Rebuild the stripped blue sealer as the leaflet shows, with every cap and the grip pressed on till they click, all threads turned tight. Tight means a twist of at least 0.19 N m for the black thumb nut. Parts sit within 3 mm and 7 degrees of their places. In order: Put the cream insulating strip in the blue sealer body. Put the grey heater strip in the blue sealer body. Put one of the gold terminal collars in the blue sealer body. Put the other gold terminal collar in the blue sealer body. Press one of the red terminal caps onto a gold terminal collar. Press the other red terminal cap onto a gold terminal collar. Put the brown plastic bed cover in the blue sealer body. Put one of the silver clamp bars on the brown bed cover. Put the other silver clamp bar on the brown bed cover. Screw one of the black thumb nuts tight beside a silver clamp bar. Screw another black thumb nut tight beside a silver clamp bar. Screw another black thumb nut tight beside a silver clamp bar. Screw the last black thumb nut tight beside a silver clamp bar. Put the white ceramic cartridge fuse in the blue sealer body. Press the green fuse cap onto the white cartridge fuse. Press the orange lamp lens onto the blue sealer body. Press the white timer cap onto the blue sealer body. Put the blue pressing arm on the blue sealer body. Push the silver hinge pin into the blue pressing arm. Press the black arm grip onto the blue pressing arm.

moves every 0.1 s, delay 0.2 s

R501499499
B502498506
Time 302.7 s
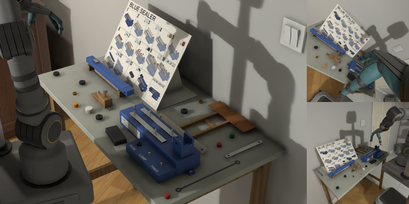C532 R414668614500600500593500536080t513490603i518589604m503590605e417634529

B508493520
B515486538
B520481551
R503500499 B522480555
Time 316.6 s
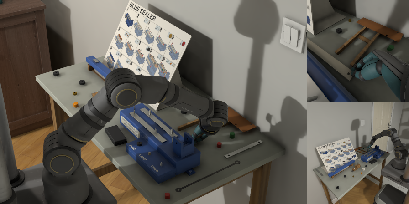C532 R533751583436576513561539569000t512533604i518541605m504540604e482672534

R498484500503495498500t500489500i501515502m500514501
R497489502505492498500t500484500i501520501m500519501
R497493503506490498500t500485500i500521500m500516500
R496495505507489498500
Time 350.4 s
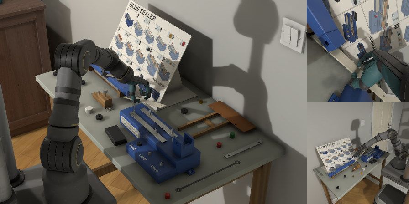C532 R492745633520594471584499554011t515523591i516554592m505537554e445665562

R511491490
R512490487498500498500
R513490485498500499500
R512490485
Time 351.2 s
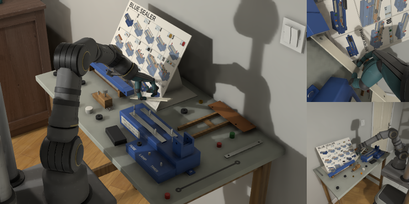C532 R498739627524590464584499554011t515523591i516554592m505537554e445663559

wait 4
R501499499
R502499499
hold
hold
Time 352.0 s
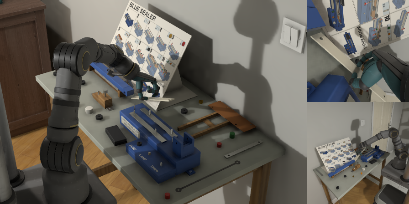C532 R499738625524590464584499554011t515523591i516554592m505537554e445663558

hold
R500489500
R500479500
R501471499502500500500
R502471499503500501500
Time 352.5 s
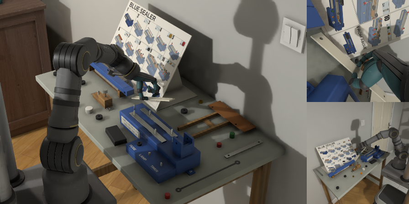C532 R499738625524590464584499554011t515523591i516554592m505537554e445663557

R504473499507501503500
R506477500509501505500
R511483500511501506500
R515490501511501506500
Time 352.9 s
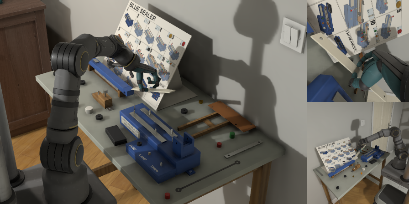C532 R499728625523592467584498554011t515523591i516554592m505537554e445661553

R516495502509501505500
R514498502507500503500
R510499501504500502500
hold
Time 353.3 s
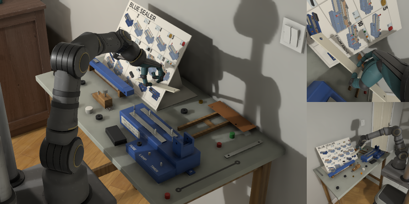C532 R504724627516597479585497553011t515523591i516554592m505537554e446659550

R502499500501500500500
hold
hold
hold
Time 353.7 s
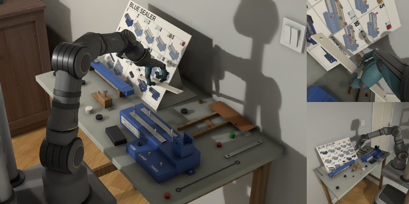C532 R505724627515597482585497553011t515523591i516554592m505537554e446659550

Rt502513495m500500499 B497498500
B489491500
R500499498 B477481500
B466472500
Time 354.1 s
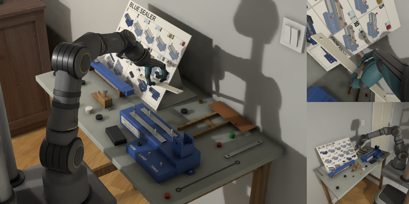C532 R505724627515597482585497553011t515523591i516554592m505537554e446659549

B459466500
B457464500
B459465500
B464470500
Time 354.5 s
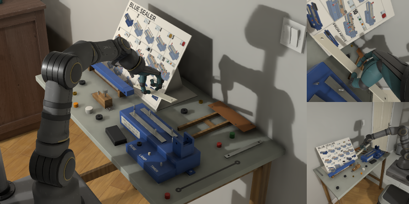C532 R500724610515597482585497553010t516523592i516554592m505537553e441659533

B473478500
B485487500
hold
hold
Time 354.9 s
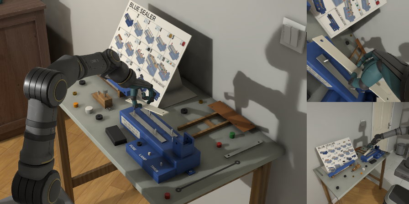C532 R494724590515597482585496553010t516523592i516554592m505537553e435659513

hold
hold
hold
hold
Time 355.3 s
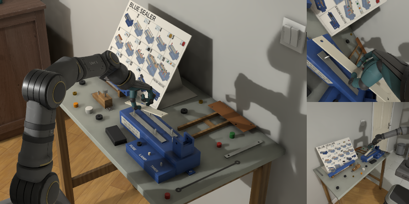C532 R494724589515597482585496553010t516523592i516554592m505537553e435659512

R507500501503500502500
R513500502506500503500
R517504503508501504500
R515509503509501505500
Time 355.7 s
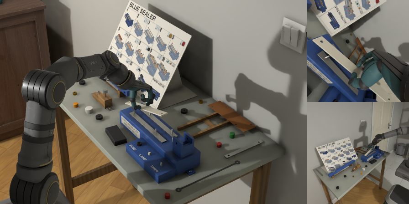C532 R494724589515597483585496553010t516523592i516554592m505537553e435659512

R511515501510501505500
R508518500511501505500
R505519499509500504500
R502517499506500503500
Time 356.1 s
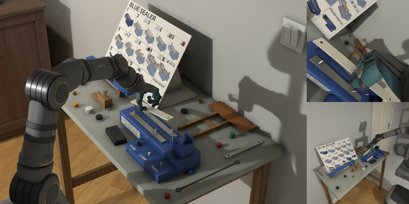C532 R499727591509599492586496552010t516523592i516554592m505537553e437660512

R501511499503500502500
hold
hold
hold
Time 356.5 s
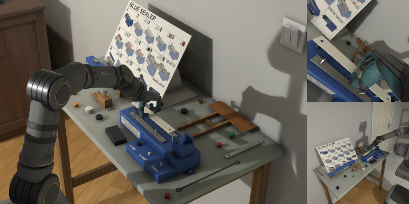C532 R500733591505600501586495551010t516523592i516554592m505537553e438660512

hold
R501500499501498501500
R501501499502495502500
R501501499503495502500
R501501499503496502500
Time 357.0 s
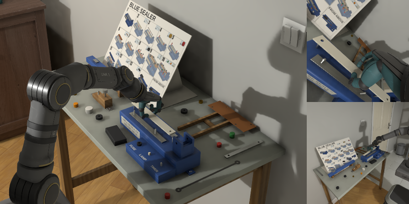C532 R500733591504600501585496552010t516523592i516554592m505537553e438660512

R501503499504497502500
R501505499505499503500
R501505499504499503500
hold
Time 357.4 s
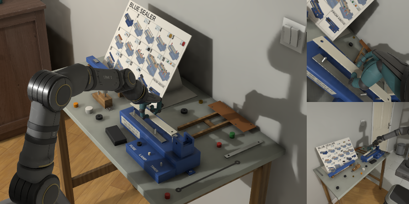C532 R500734591502600505583496555010t516523592i516554592m505537553e439659510

R501501499501500501500
hold
hold
hold
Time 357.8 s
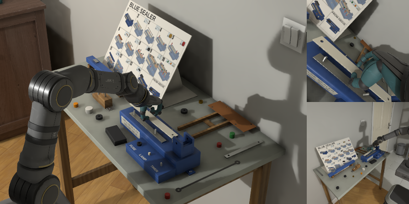C532 R500735591499600508583496556010t516523592i516554592m505537553e440659510

hold
R500499499501500500500
R500501499502500501500
R501503499
R501504499
R501504499
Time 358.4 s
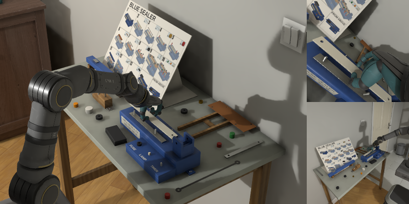C532 R500735591499600509583495556010t516523592i516554592m505537553e440659510

hold
hold
hold
hold
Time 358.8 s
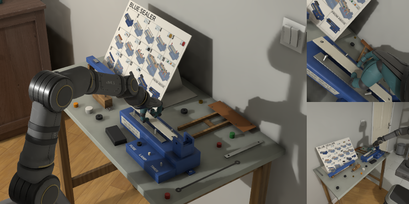C532 R500737591499599510583496556010t516523592i516554592m505537553e440659510

R501499500500499500500
hold
hold
R500500499501499501500
R500501499
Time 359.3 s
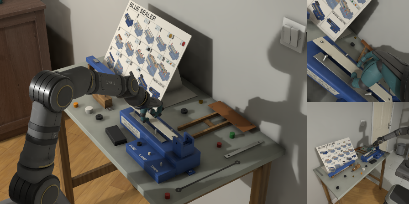C532 R500737591499599510583496556010t516523592i516554592m505537553e440659510

R500501499502500501500
R501501500
hold
hold
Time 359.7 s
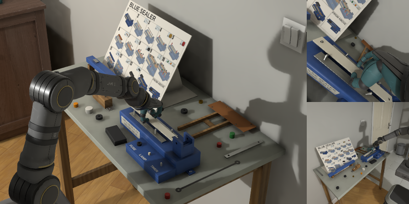C532 R500737591498599512582495557010t516523592i516554592m505537553e440659510

hold
R500501500
R500502499501500501500
R500504499
R501506499
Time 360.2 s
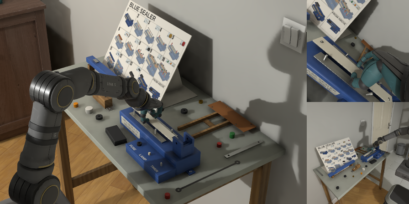C532 R500737591497599512582495556010t516523592i516554592m505537553e440659510

R501507500t501513493
R500506500
hold
R500501499
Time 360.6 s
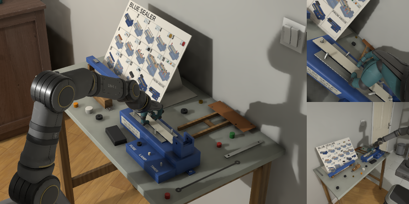C532 R500740591497599513582496556010t516523592i516554592m505537553e441660510

hold
hold
Rt500507497i500494497
Rt499500500i500499500
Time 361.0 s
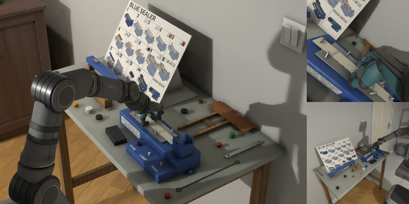C532 R500740591497599513582496556010t516523591i516554592m505537553e441660511

Rt500499500i500501500
Rt500498500i500502500
Rt500497500i500503500
Rt500496500i500503500
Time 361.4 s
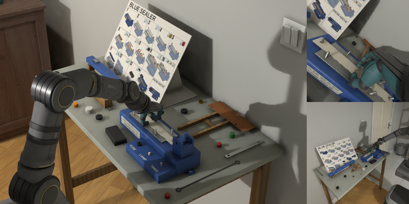C532 R500740591497599513582496556012t516522591i516555592m505537553e441660511

Rt499494500i499507500m500499503
Rt498495500m500499506
Ri498504499m500499506
Rt498498499m500500505
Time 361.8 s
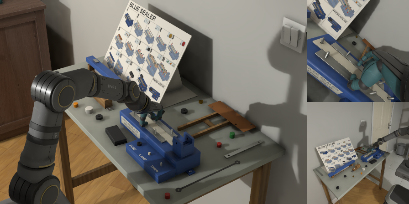C532 R500740591497599513582496556019t515517591i515560592m505537554e441660510

Rm500500504
hold
Rt500501500
hold
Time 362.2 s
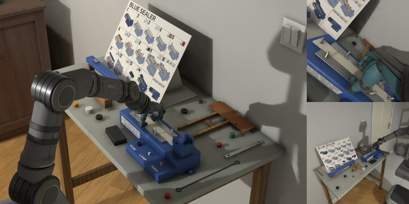C532 R500740591497599513582496556022t513514590i514563591m505536561e441660510

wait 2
R501489500500499500500
R501477499500497500500
R503464497500492499500
R506458494499487499500
R512454488499482499500
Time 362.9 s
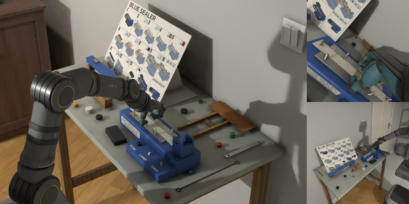C532 R500737591497599513582495557021t513516590i514563591m505536562e441659509

R517456481499479499500
R522463475499477498500
R525470472500476498500
R529478469500475498500
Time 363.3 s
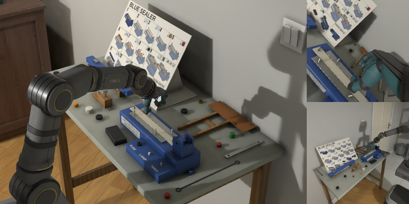C532 R503723587496599511570495571021t513516590i514563591m505536562e441658503

R532484465500475498500
R537489460499476498500
R540494456499476498500
R542499454499476498500
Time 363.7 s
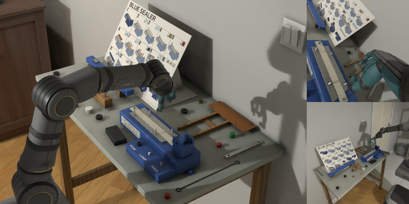C532 R514714575495600509544494589021t513516590i514563591m505536562e447659499

R541504454499476498500
R539511457499477498500
R535517460499477498500
R531524465499477498500
